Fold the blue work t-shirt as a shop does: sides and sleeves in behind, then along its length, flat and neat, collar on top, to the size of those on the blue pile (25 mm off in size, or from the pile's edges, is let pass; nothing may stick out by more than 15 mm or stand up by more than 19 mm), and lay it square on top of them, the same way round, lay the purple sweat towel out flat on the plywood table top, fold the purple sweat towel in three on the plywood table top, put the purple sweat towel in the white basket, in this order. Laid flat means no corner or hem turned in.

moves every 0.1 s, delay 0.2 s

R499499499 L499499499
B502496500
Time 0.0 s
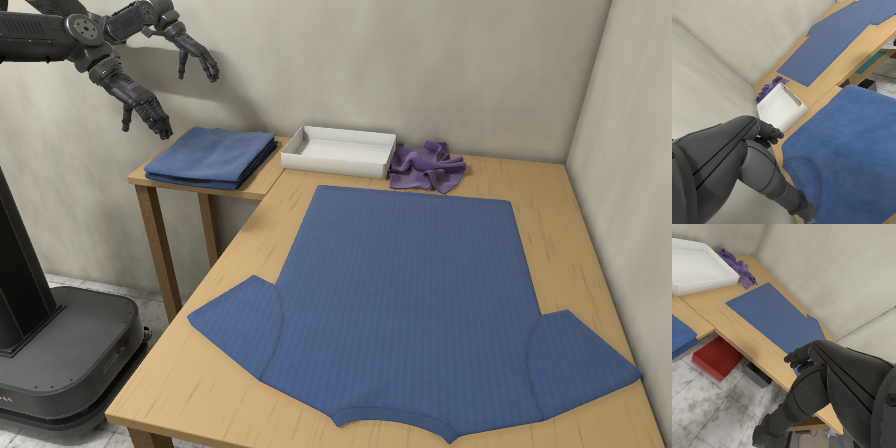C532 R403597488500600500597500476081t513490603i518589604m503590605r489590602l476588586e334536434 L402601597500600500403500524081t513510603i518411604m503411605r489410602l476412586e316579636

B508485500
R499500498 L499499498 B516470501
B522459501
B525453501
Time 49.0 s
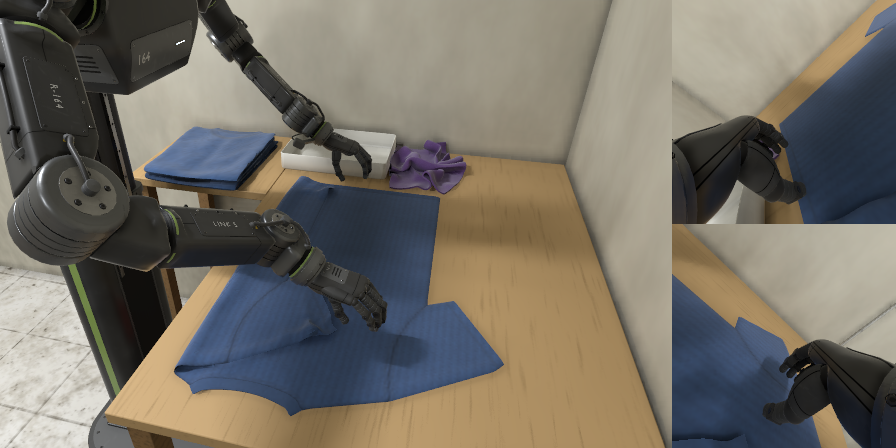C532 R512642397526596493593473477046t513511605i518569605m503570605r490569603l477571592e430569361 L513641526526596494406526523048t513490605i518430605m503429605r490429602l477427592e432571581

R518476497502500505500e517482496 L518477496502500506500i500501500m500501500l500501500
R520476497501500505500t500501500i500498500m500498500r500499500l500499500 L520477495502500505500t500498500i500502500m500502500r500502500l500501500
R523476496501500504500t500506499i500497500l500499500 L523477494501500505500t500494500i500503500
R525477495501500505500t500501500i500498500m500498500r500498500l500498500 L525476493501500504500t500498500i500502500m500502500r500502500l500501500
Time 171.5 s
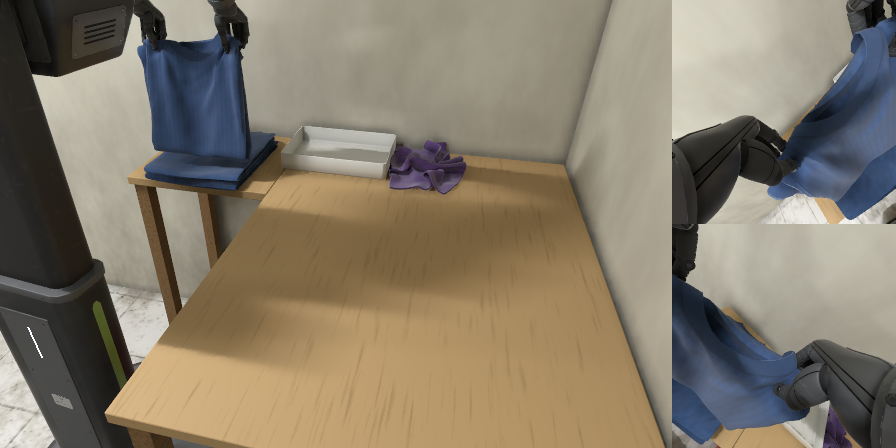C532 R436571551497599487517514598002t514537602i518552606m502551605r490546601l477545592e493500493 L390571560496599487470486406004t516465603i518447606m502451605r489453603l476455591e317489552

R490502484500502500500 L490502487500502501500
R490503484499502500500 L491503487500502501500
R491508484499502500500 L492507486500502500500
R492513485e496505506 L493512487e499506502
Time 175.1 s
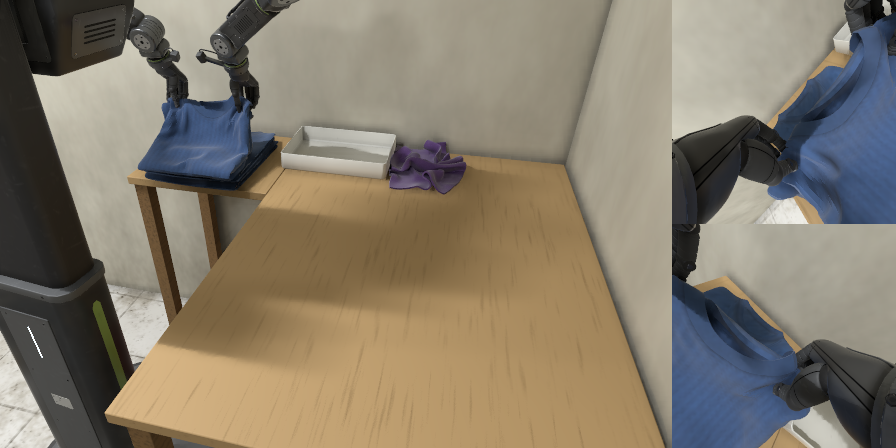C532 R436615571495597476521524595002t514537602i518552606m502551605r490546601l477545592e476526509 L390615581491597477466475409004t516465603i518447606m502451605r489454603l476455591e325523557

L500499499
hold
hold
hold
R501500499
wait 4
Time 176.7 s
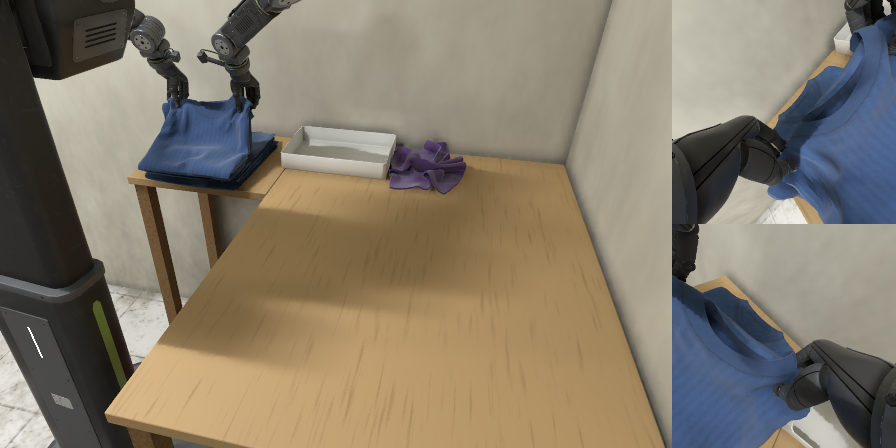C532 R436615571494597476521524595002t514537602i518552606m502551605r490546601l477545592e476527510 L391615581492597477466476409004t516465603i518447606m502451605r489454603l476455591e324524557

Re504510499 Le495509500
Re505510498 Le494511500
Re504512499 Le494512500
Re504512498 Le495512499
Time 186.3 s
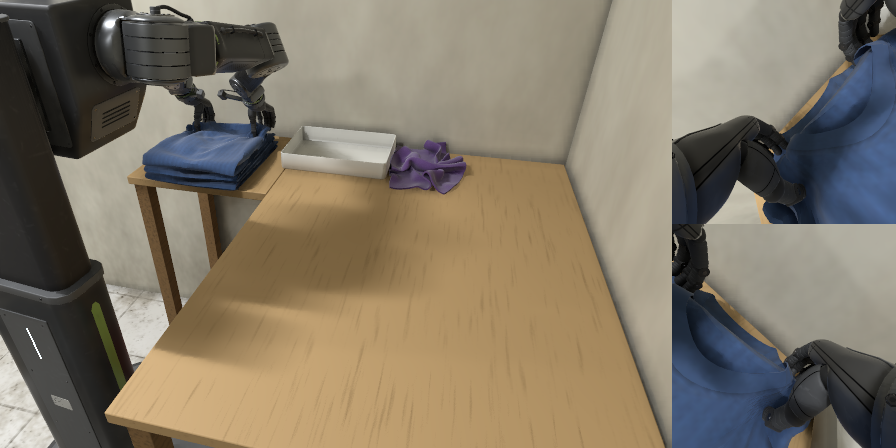C532 R443642599499600496522504598049t512508604i518569605m503569605r489570602l477571592e462564516 L400642608498600495465495406049t512493604i518432606m503432605r490432602l477429592e337558557

R501520502i500503500m500502500r500503500 L499523503l500498500
R501520502t505484497i500504500m500503500r500504500 Lt508511499i500496500m500496500r500496500l500497499
R501520502t505486498l500502499 L500522502t508507500l500497499
R501518503t505488498i500504500m500504500r500504500l500504499 L500521503t507507500i500494500m500495500r500496500l500496499
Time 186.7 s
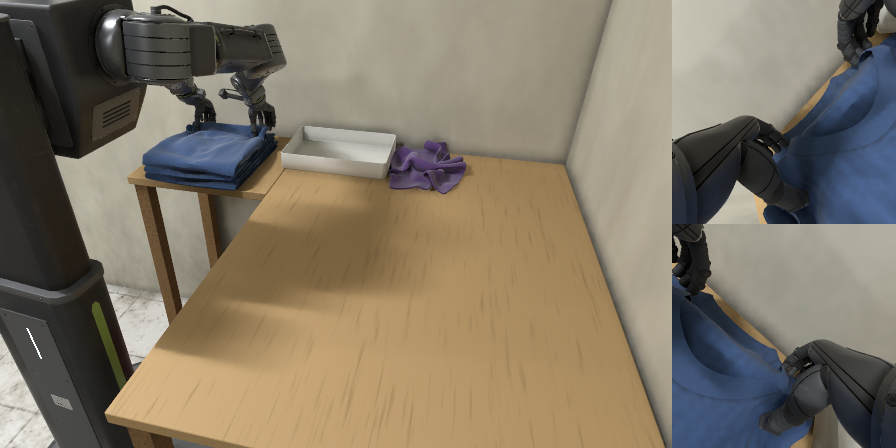C532 R443642600498600495522505597059t512501604i518572605m503573605r489573602l477575592e461564516 L400642609498600494465494407060t513500604i518428606m503428605r490427602l477426592e338559557

Rt505493499 Lt507504500m500495500
R502517503i500504500m500506500r500504500l500504499 L500520503t506503500i500493499m500493500r500496500l499495498
R501515503t504500500m500505501 L500518504t505498501l500497499
R501515504t504503501m500506501 Lt504496501
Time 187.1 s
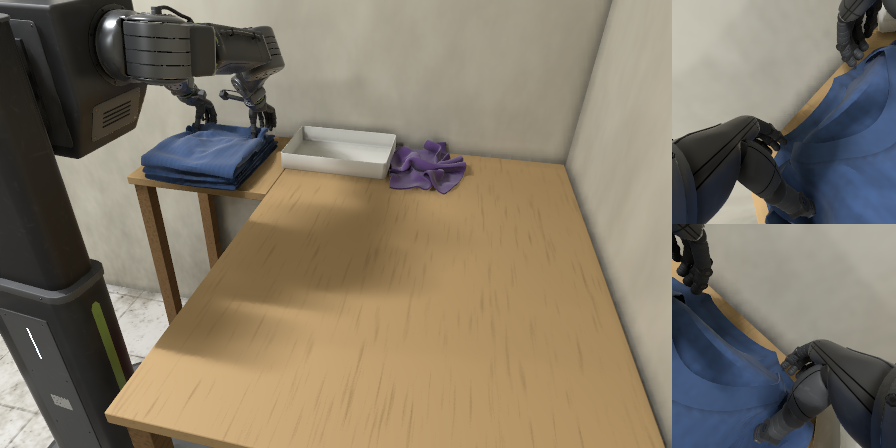C532 R443643600498600495522505597074t513490602i518577605m503576605r489577602l477578590e460566516 L400643610498600495465494407073t515509603i518423606m503424605r490423602l477422591e338560556

Rt504506502i500502500m500506501 Lt504493502i500501500m500495501
Rt504508502i500501500 L500518503t503491503
Rt503511502i500500501m500506501 Lt503489503
R501516503t503512502i500499500 Lt502487503
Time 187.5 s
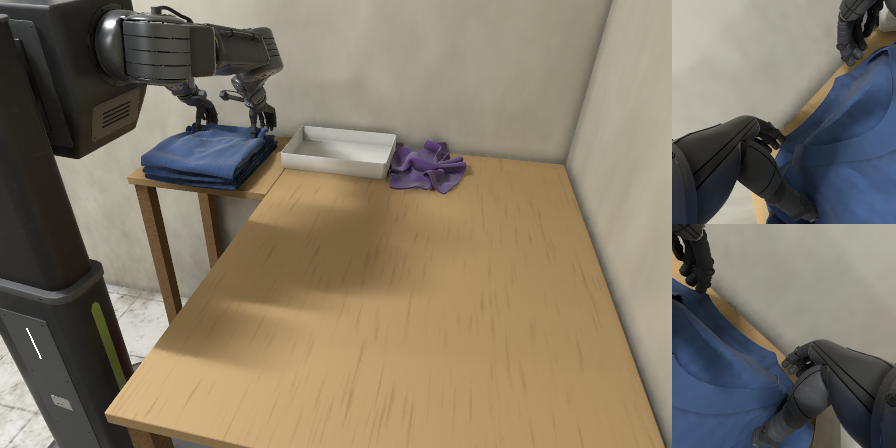C532 R443643601499600496522505598077t513489602i518579605m503577605r489580602l477580590e459566516 L400643610498600495465494407078t515510603i518419605m503421605r490421602l477419590e339560556

Rt503513501 Lt502485502
Rt503513501 Lt502483502
R502515504t503513502 L500518504t502482502m501497500
R502513505t502513501 L500515504t502482502
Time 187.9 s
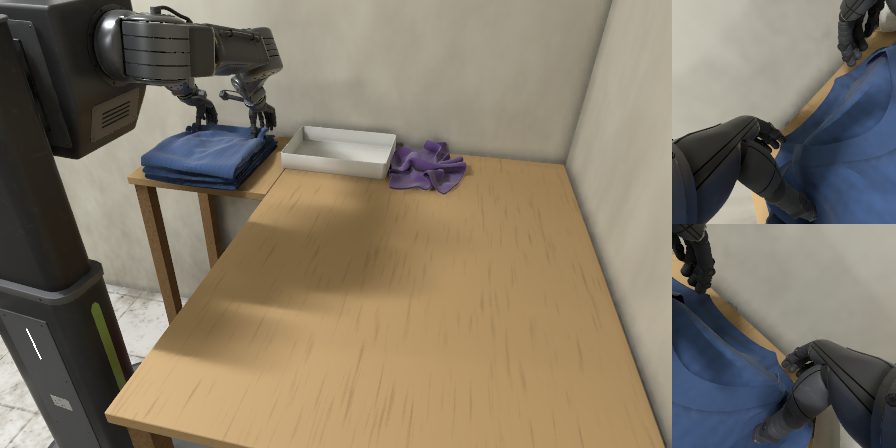C532 R443643600499600496522505598075t513492603i518579605m503580606r489580602l477580590e459566516 L400643610498600495465495406077t514510603i518420605m503420605r490421602l477419590e339560556

R502509506 L500512505t502481502m501500500
R502505506t502514501m501500499 L500507505t501480501
R502500505 L500503505t501479501m500501500
R501495505t502514501m500498499 L500497505t501478501m500502500e497494501
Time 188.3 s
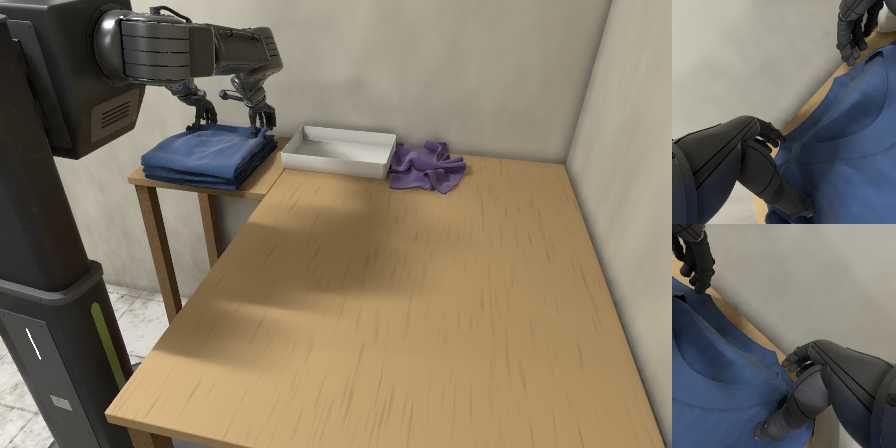C532 R443643600499600495522505598074t513494603i518579605m503582606r489580602l477580590e460566516 L400643609498600495465494407075t514507603i518420605m504418605r490421602l477419590e339560556

R501490503t502513501m500498500 L500492504t501479501m500503500e496491501
R500485501t501511501m499498500 L500487502e495489501
R500481499t500508501 L499483500t500487500e494488501
R499479497t499503500 L499479497t499495500
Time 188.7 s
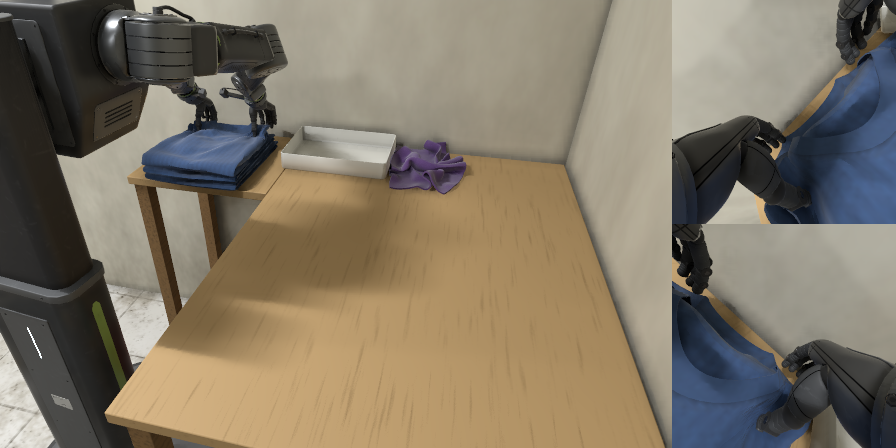C532 R443641602499600496522504597066t514502604i518579605m504581605r489580602l477580590e462564516 L400641611498600495465495406064t514496605i518420605m504419605r490421602l477419590e337558557

R499479495t498496500 L498479496t499501500
R499480495500500500500t498492499 L498480496t498511500
R499483496t499492499 L498482497t499514500
R499484497 L498485497t499512499
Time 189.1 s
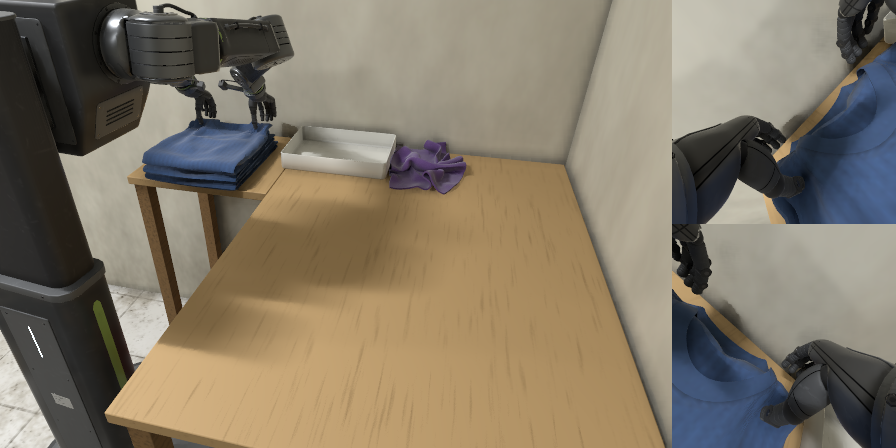C532 R443635602499600497522503598059t514508605i518579605m503580605r489580602l477580590e465559516 L400635611499600497465497406052t514485605i518420605m504421605r490421602l477419590e335553557

R499487497t500497500 L498486497t500507499
R499488496 L499489496
R500491497 L499491497
hold
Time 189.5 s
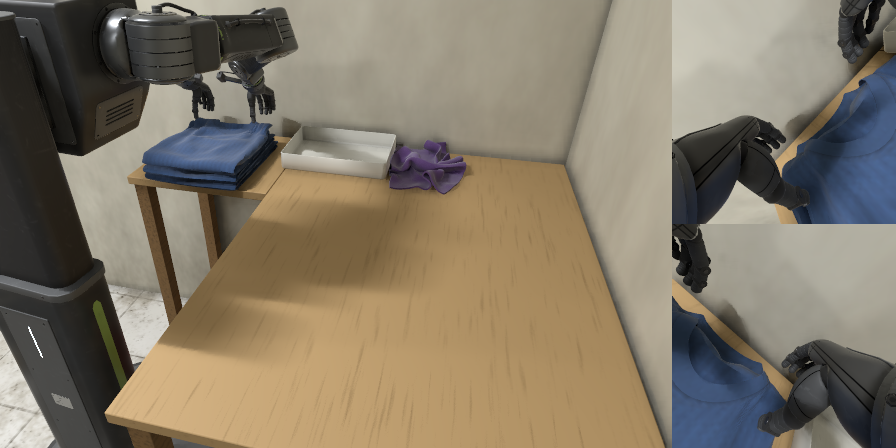C532 R443629601499600497522503597066t513500604i518579605m503580605r489580602l477580590e467555515 L399630610499600497465497406066t513499604i518420605m504421605r490421602l477419590e332550558

R500498498
hold
hold
hold
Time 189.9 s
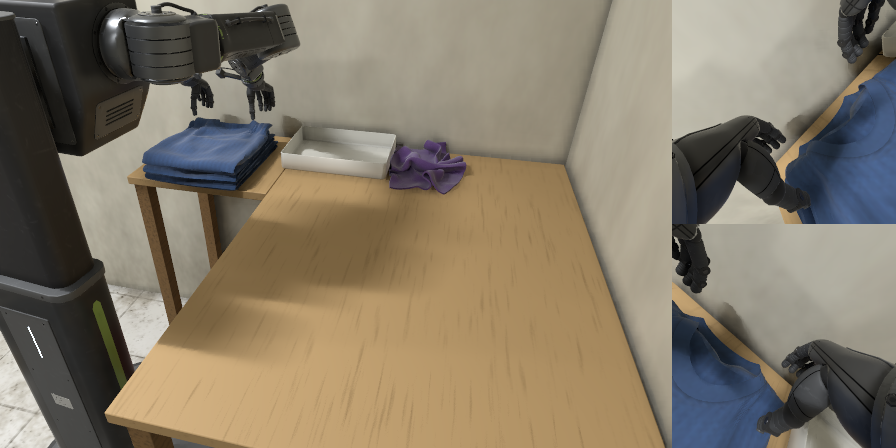C532 R443627600499600497522503597067t513499604i518579605m503580605r489580602l477580590e468554515 L399628610499600497465497406067t513500604i518420605m504421605r490421602l477419590e331548558

hold
hold
L500500498
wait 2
Rt500501500i500499500m500498500r500499500l500499500 Lt500499500i500502500m500501500r500501500l500501500
Rt500503500i500498500m500497500r500497500 L499499499500499500500t500498500i500503500m500503500r500502500l500502501
Rt500508501i500496501 Lt500494501i500504501m500501500l500502501
R500499499499500500500t500503500i500497500m500498500l499499500 L499498500499498500500t500496500i500503500m500502500r500502500l500503501
Rt500506500i500496500m500498500r500497500l499500500 L499498501t500495500i500503500r500503500
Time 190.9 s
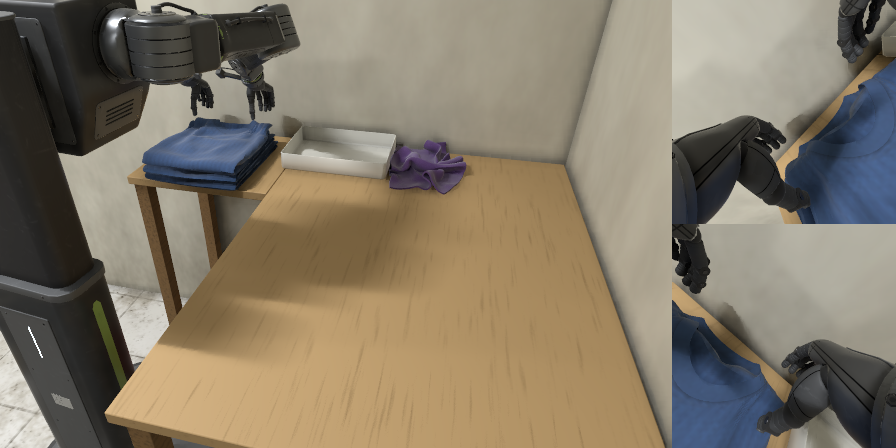C532 R443627600499600497522503597065t513500604i518578605m503578605r489579602l477577591e468554515 L399628610499600497465497406065t513499604i518422605m504422605r490421602l477421590e331549558

Rt500515499i500492500m500495500r500495500l499499500 L499498501499498500500t500488500i500507500m500504500r500505500l500504501
Rt500502500i500497500r500496500 L498498501t500498500i500503500m500505500
R500499499499501500500t500509499i500494500m500496500r500495500l500498500 L498499500499498500500t500491500i500505500m500503500r500505500l500504501
Rt500496500i500499500m500496501l500499499 L498498500499498500500t501481496i500512499m500507499
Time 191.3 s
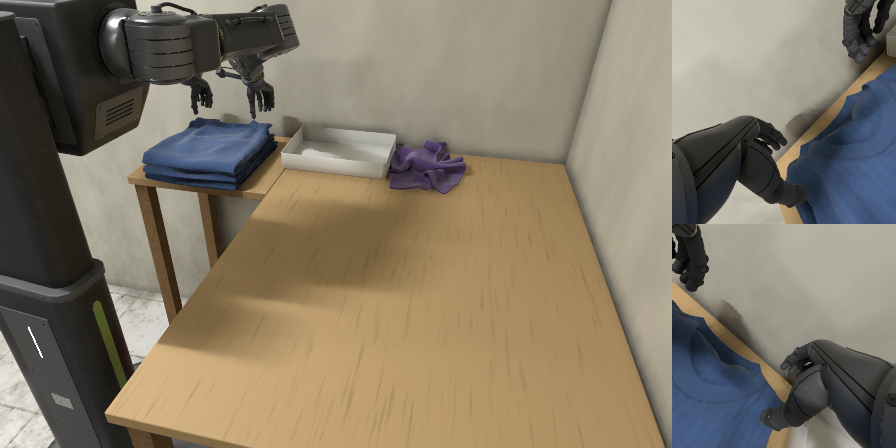C532 R443627601499600496522504597053t513508605i518573605m503575605r489575602l477574592e468554515 L399627610499600496467496406055t513493604i517427605m504424605r490425602l477424591e331548558

Rt500501500i500498500m500498500l499502499 L498499500499497500500t500499500i500504500m500504500r500504500l500505500
Rm501500500r500496500l499500499 L498499501500497500500m500505500r500504500
R500499499t500508499i500496499m500499499r500494500l499497498 L498499501500497501500t500500501i500502500m500501500r500506500l500506500
R500499499499501500500t500501500i500498500m500498500r500498500l499504499 L499499501499497501500t500488498i500507499m500503500
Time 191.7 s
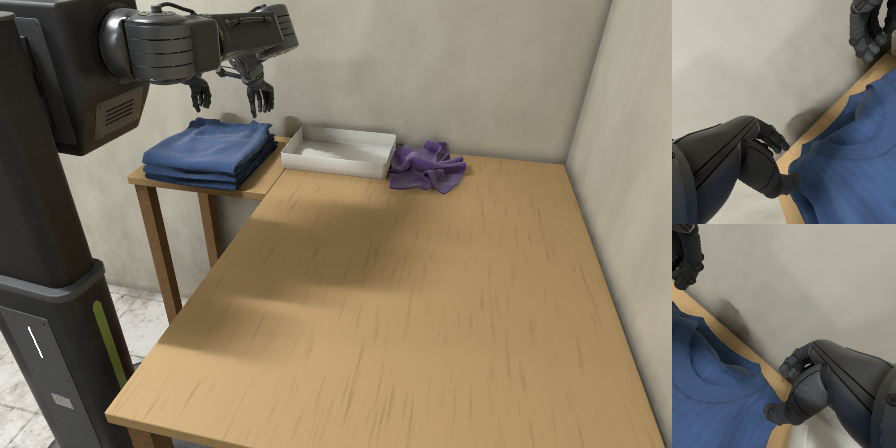C532 R443627601499600495523505597045t513512604i518568606m503570605r489570602l478569593e467554515 L398627611499600495469495405032t513478603i517437605m504431605r490430602l477429592e331548558

Rt500504500i500495500m500492500r500495500l499500498 L499499500499497500500t500497500i500505500m500504500l500504500
Rt500502500i500495500m500495500r500495500l500500499 L499499500499497500500m500505500r500504500l500504500
R499499499499500500500t500504500i500495500m500494500l500493499 L499499500t500503501i500502501m500505500r500505500l500504500
Ri500495500m500495500r500495500 L499499500499498500500m499505500l500504500
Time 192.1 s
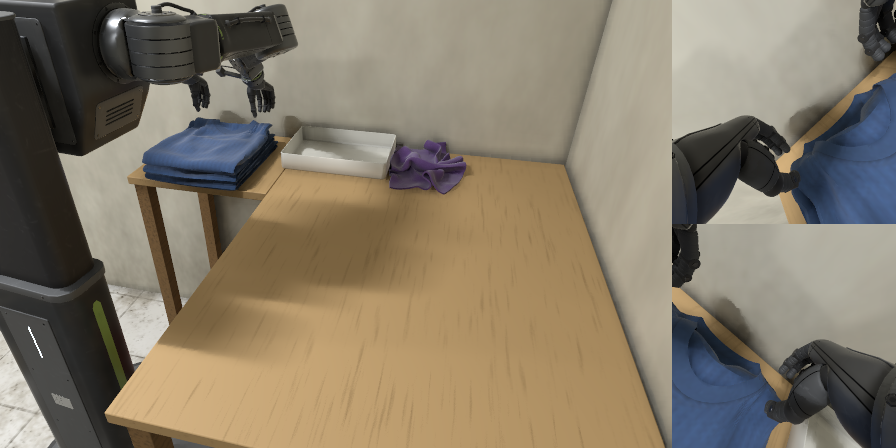C532 R443627601499600494524506597039t513515604i518566605m503568605r489566602l477570593e467554515 L398627611498600494473494404027t513476603i517440605m504434605r490435602l477435592e332549558

Rt500503500i500495500r500495500l500496500 L499499500500498500500t500497500i500505500m499504500r500505500l500504500
R500501499t500503500i500495500m500496500r500495500l500495500 L499501500t500496500m500505500r500505500l500504500
R500502499t500503500i500495500m500496500r500495500l500495500 L499502499t500496500i500505500m500505500l500505500
R500504498t500503500i500495500m500496500r500496500l500495500e495502503 L499504499t500496500m500505500r500504500l500504500
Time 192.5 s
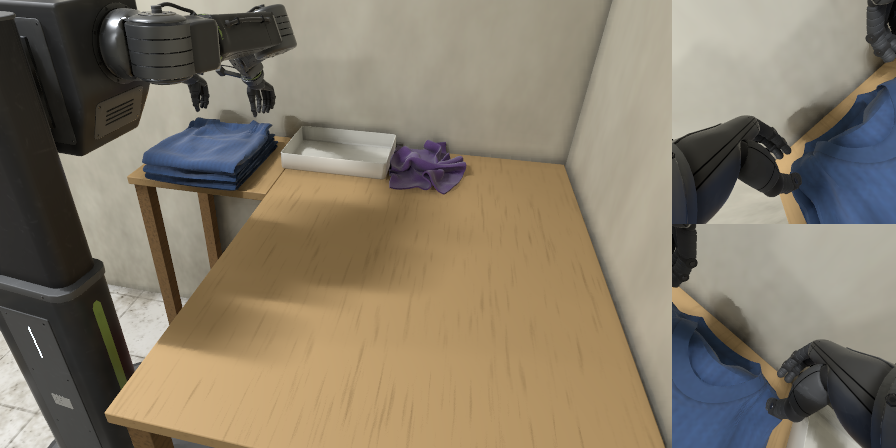C532 R443627601499600493524507597028t513519604i518559605m503561605r489559602l477563592e466554516 L398627612499600493475493403026t513480604i517442606m503440605r490441602l477439592e332549558

R500505498t500504500i500495500m500496500r500495500l500495500 L499505499t500496500i500504500m500505500r500505500l500505500e505502500
R500506498m500496500l500495500 L499506499t500496500m500505500
R500506499t499504500i500496500m500496500r500496500l500495500 L499506499t500493498i500506498m500502499r500504500l500504500
R500506499t499504500m500496500l500496500 L499506499t499499500i500503500m500501500r500501500
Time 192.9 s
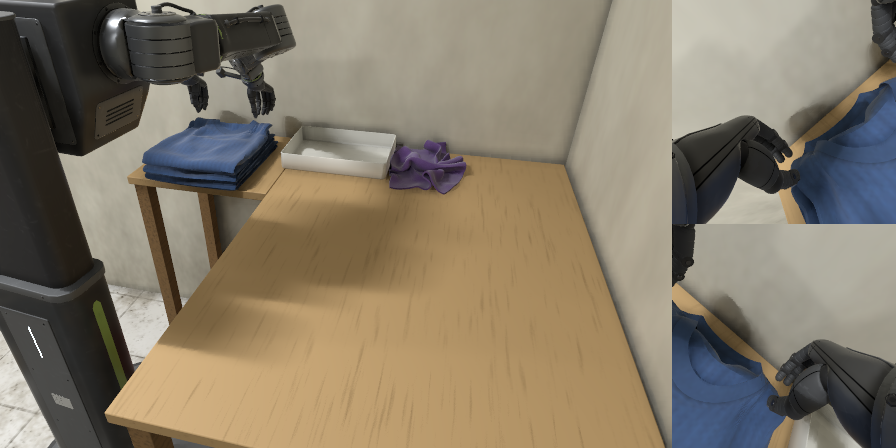C532 R443628601499600493524507597020t513522604i517553605m504556605r489554602l477558592e466554516 L397628612499600493476493403016t513475604i517447606m503446605r490446602l477445592e333549558

R500505499t500504500i500497500m500495500r500498500l500496500 L499506499t500497499i500502499m500501500r500503500l500503500
R500504499t500504500 L499505499t501486495i500507498m500504499
R500503498t501509497i500494498m500498499r500499500 L500504499t500499500i500501500m500503500
R500502498t502518493i500490496m500496498 Lt501491497i500505499m500502499
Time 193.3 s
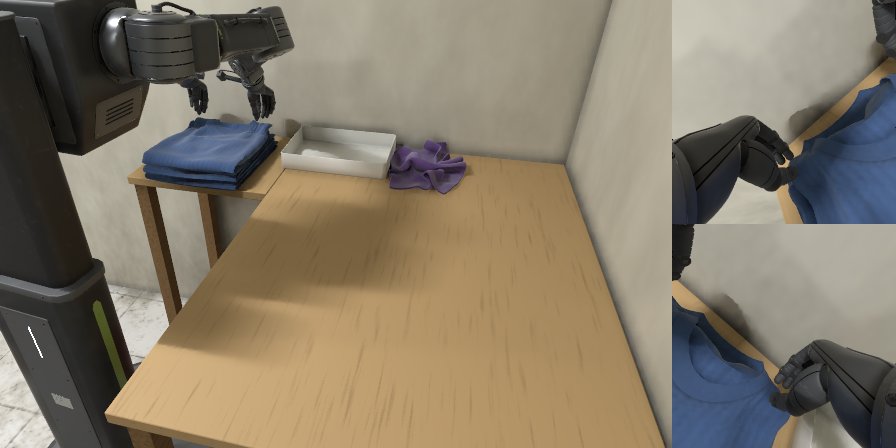C532 R443630601499600493524507597011t512527604i517549605m504551605r489550602l477552592e465556516 L397630612499600493476493403009t513471604i517451605m503448605r490449602l477449592e334550558

Rt500501500i500499500m500499500 Lt499507503i500497501m500500501
Rt500505499i500498500m500498500 Lt500497499i500502499m500501500
Rt500496502i500501501m500501501 Lt502486494i499508497m500505499
Rt500496502i500503501m500501501 L499499498t501500500i500499500m501500500
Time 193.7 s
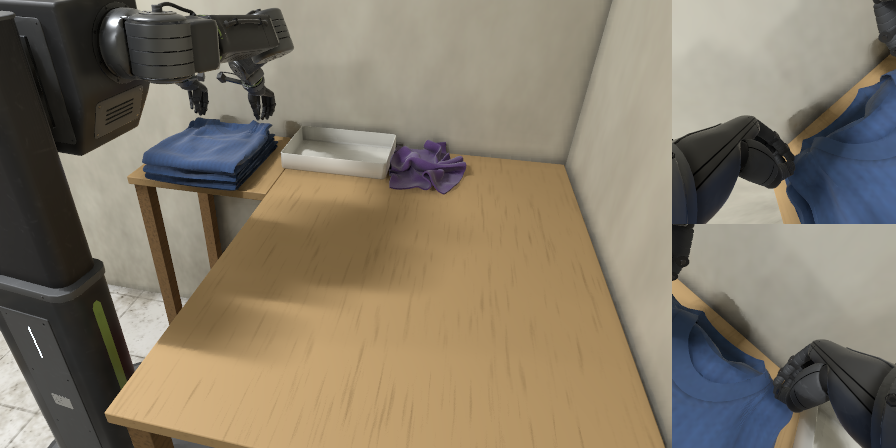C532 R443631601499600493524507597000t513536602i518544604m504547604r489549602l477550592e465556516 L397632612499600493476493403000t513464602i518454604m503451604r490452602l477450592e334551557

Rt500495502 Lt501494498i500503499m500501499
Lt500508503i501497501m500498501
R500500498i500501500 L500500498i500498501
R500501498 L500501498
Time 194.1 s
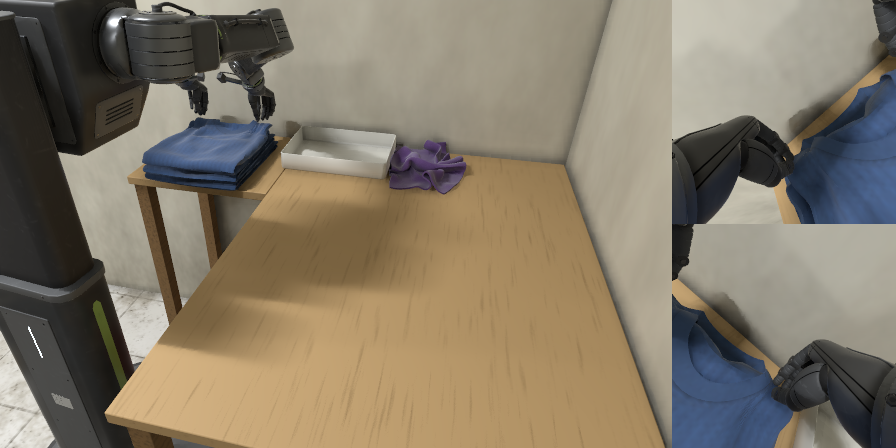C532 R443631601499600493524507597003t513532604i518547605m503548605r489549602l477550592e465556516 L397632612499600493476493403000t513463602i517454604m504453604r490452602l477450592e334551557

R500502497 L499502497
R499503497500501501500 L499502496
R499504496 L499503495
R499504495 L499504495500500501500
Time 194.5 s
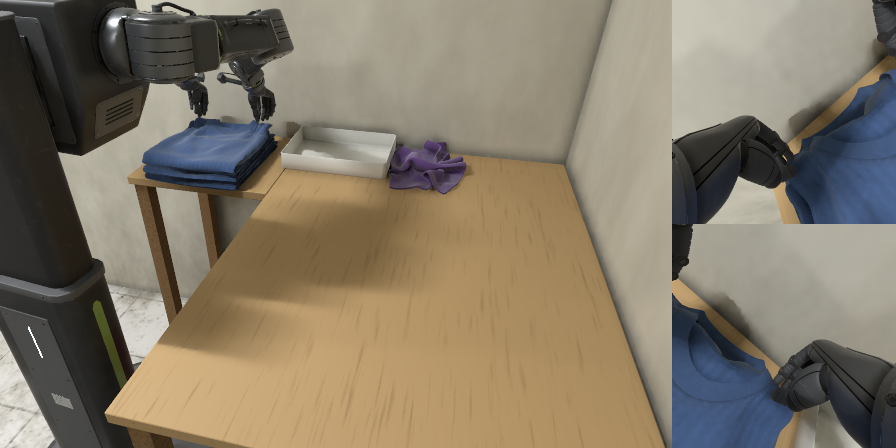C532 R443632601499600493524507597005t513531605i518548605m503548605r489549602l477550592e465557516 L397632612499600493476493403005t513469604i517452605m503452605r490452602l477450592e334551557

R499505495 L498504495
R500505494 L498504494
R500505494 L498504493
R499504493 L499504493
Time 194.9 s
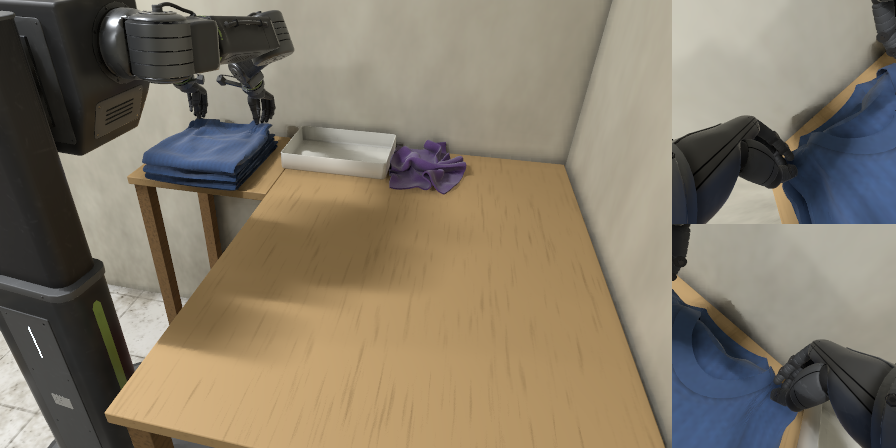C532 R443634600498600493524507597005t513531605i518548605m503548605r489549602l477550592e465557516 L397633611498600493476493403005t513470604i517452605m503452605r490452602l477450592e334552557

R498504493 L499504493
R498503493 L499504493
R499503493 L498504492
R499503492 L499504492
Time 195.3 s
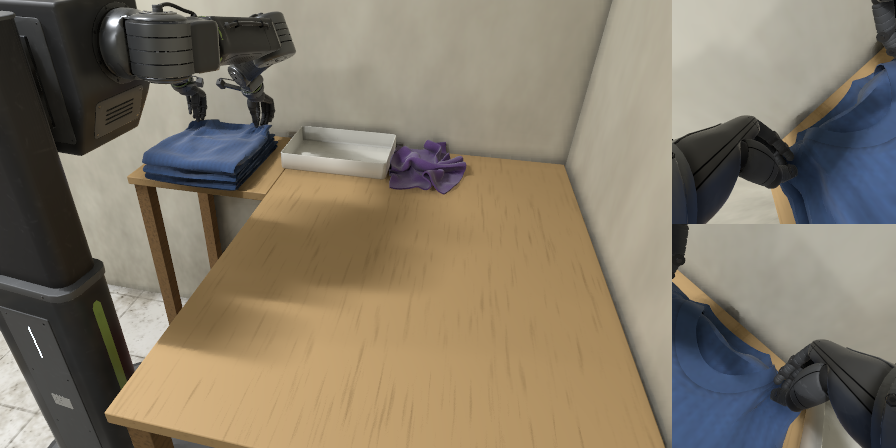C532 R442635598498600493524507597005t513531605i518548605m503548605r489549602l477550592e466558515 L396635609498600493476493403005t513470604i517452605m503452605r490452602l477450592e333552557

R498503492 L499504493
R498504493 L499504494
R498504493 L499504494
R499505494 L499505495
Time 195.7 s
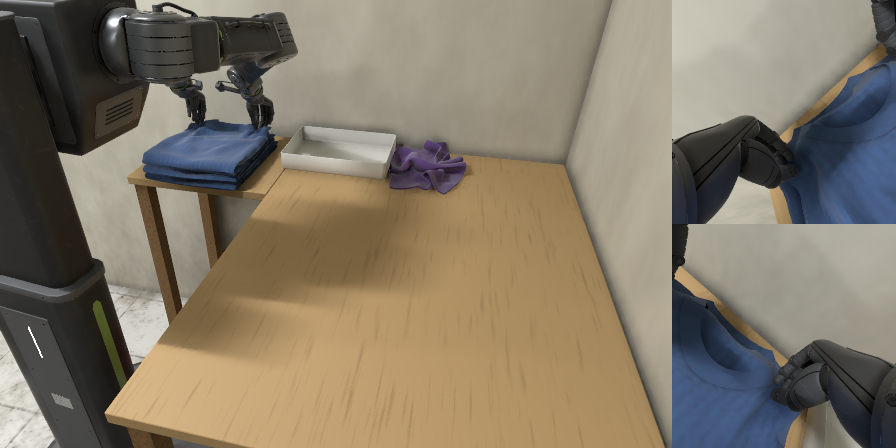C532 R442637597498600493524507597005t513531605i518548605m503548605r489549602l477550592e467558515 L396637607498600493476493403005t513470604i517452605m503452605r490452602l477450592e332553557

R499505495 L499505495
R500505495t500499500 L499505496
R499505496 L499504497
R500499499 L500498500
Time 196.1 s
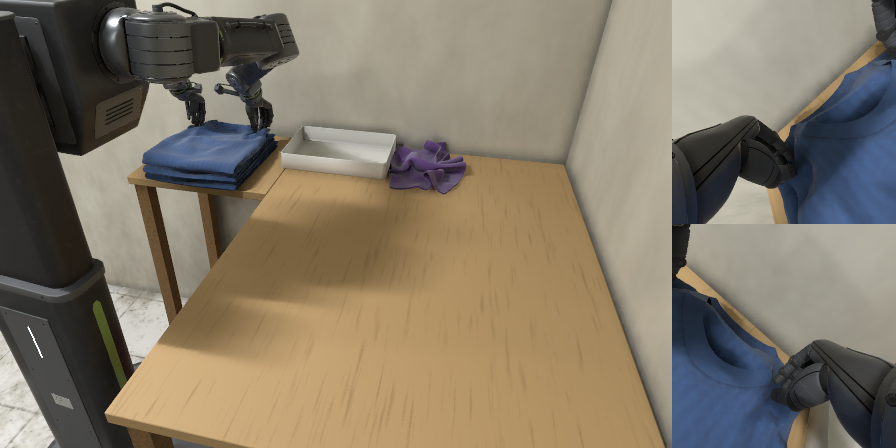C532 R442638595498600494524507597005t513531604i518548605m503548605r489549602l477550592e468559514 L395638606498600493476493403005t513470604i517452605m503452605r490452602l477450592e332554557

R500498500
hold
Li501500500
Ri500501500
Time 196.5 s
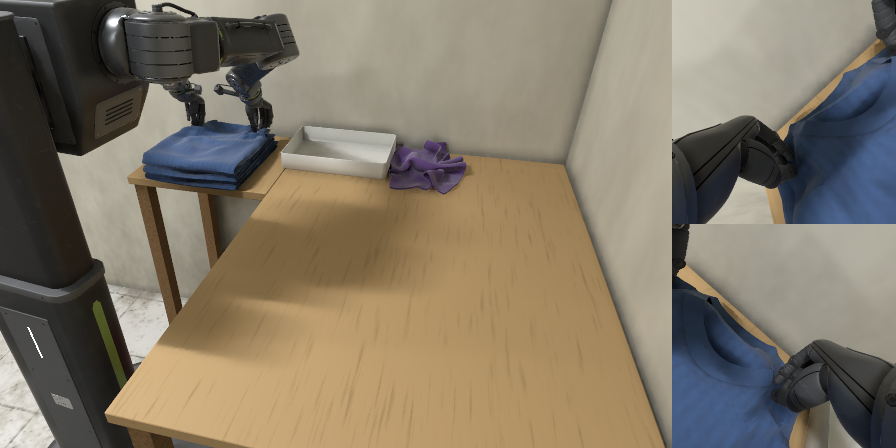C532 R442638595498600493524507597005t513530604i518548605m503548605r489549602l477550592e468559514 L395639606498600493476493403005t513470604i517452605m503452605r490452602l477450592e332554557

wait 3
L499500498i499499501
hold
hold
L500500499
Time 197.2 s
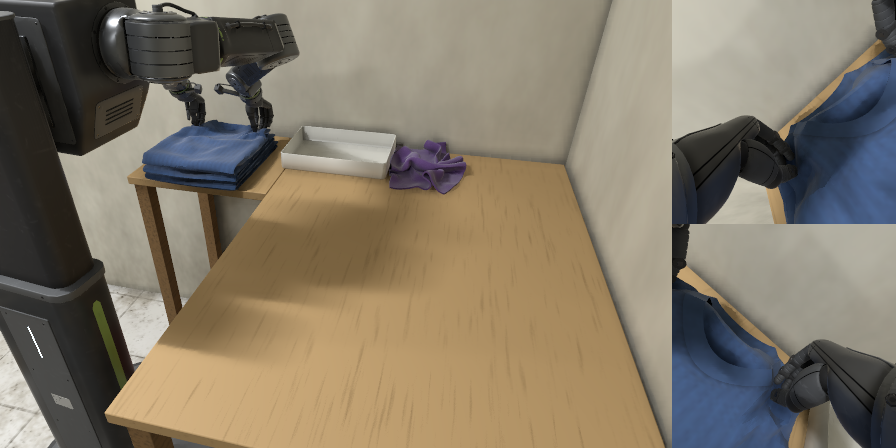C532 R442638595498600493524507597005t513530604i518548605m503548605r489549602l477550592e468559514 L395638606498600493476493403005t513470604i518452605m503452605r490452602l477450592e332554557

R500501499m499500500 L500500500
R500501500 L500500501
R500500501 L500500502i500500499
R501500501 L501500502
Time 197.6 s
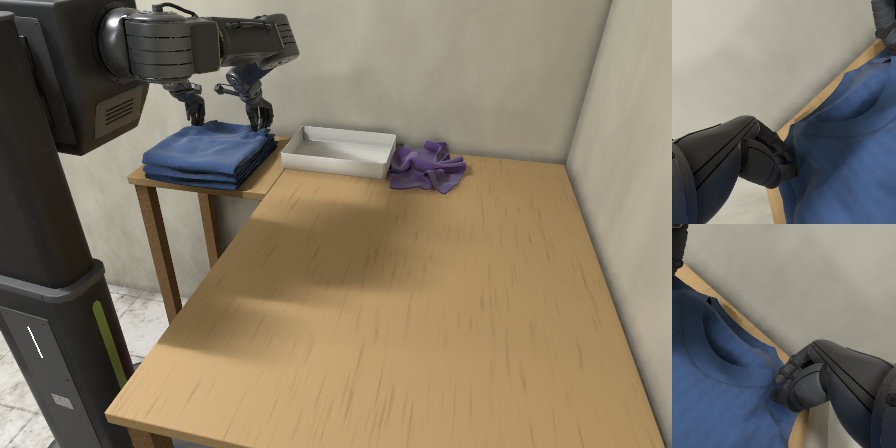C532 R442638595498600493524507597005t513530604i518548605m503548605r489549602l477550592e468559514 L395639606498600493476493403006t513470604i517452606m503452605r490452602l477450592e331554557

R501501502 L501501502
R501501502m501501500 L501501503
R501501502 L501501503
R501500503t500499501 L501501504i501499500
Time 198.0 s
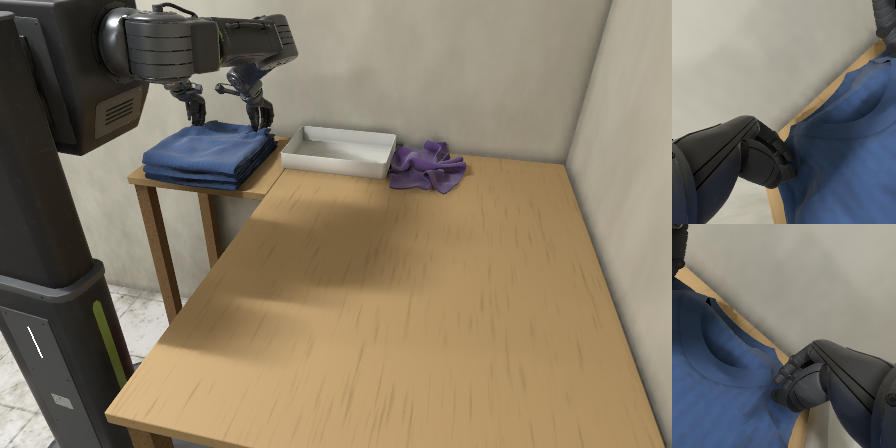C532 R442638596498600493524507597005t513530604i518548605m503548605r489549602l477550592e467559514 L395639607498600493476493403005t513470604i517452605m503452605r490452602l477450592e332554557

R501500503i499500501 L501501504m500499501
R501500504 L500501505i501499501
R502500504 L500500505i500499501
R502500504500500500500t500500499i501500499 L500500505
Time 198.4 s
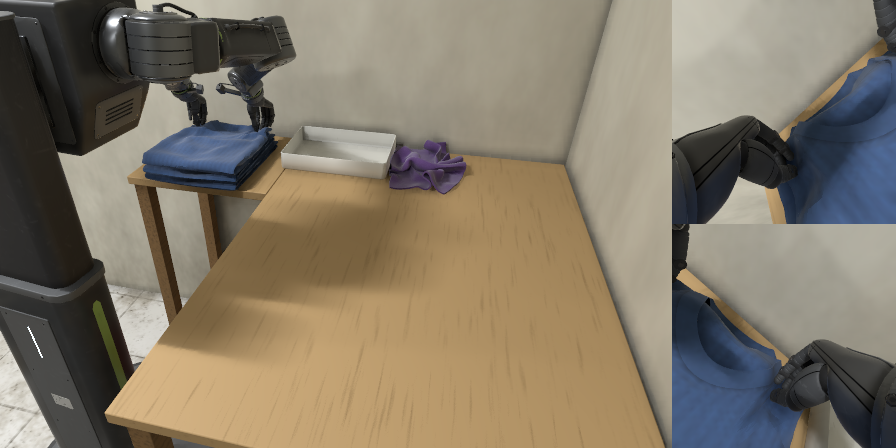C532 R442638597498600493524507597007t512530605i517549606m504549605r489549602l477550592e466560515 L396639609498600493476493403005t513470604i518452605m503452605r490452602l477450592e333555557

R502500504t500501499i501500499m500499500 L501500505m500499500
R502501504 L501501505
R502501504 L501500505t500499500
R501501504 L501500505m500499500
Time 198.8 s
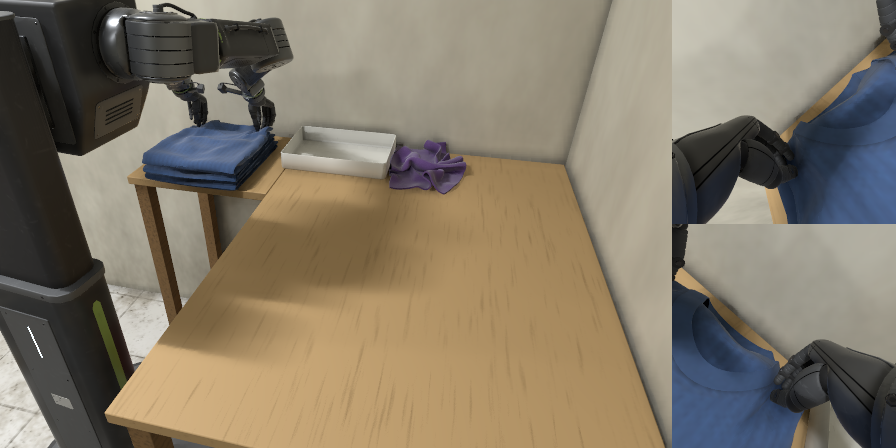C532 R443639599498600493524507597006t512530605i518548605m504548605r489549602l477550592e465561515 L396639611498600493476493403006t513470605i518452605m503452605r490452602l477450592e334556557

R501501504 L501500504
R501501503 L500501504500500500500
R502501503t501502499 L500501503
R501500503 L500501504m500501500
